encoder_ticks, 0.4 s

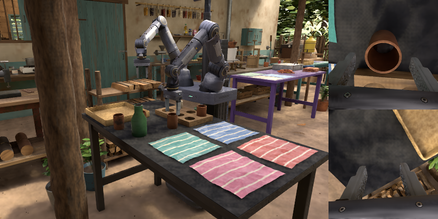R joints -2 19 10 106 -26 62 -35, 419 -189 242, 0 0 -100, 87 -50 0, 51. L joints 5 42 -2 91 -26 47 11, 512 260 101, 0 0 -100, 0 -100 0, 84. Torso joints 539. Base. Camera 1348 1260 480, -59 -76 -27, -79 62 -1
2022,2260,2159,3259,1753,2755,1653,51,2105,2530,2026,3086,1753,2584,2178,84,539,0,0,2048

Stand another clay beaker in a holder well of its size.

2022,2259,2159,3259,1753,2755,1653,51,2117,2585,2015,3082,1744,2528,2184,75,539,0,0,2048
